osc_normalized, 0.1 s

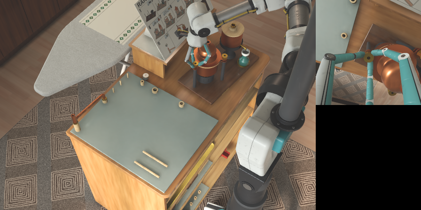R 487 -391 184, 0 0 -100, -16 -99 0, 19, tips 0 -15 198, 16 5 199, -9 11 198. Base. Camera -146 678 1615, 37 -45 -81, -81 -58 -4

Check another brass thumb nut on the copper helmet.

[0.000, 0.000, 0.000, 0.000, 0.000, 0.000, 0.95, 0.000, 0.000, 0.000, 0.000, 0.000, 0.000, 0.000, 0.000, 0.000, 0.000, 0.000, 0.000]
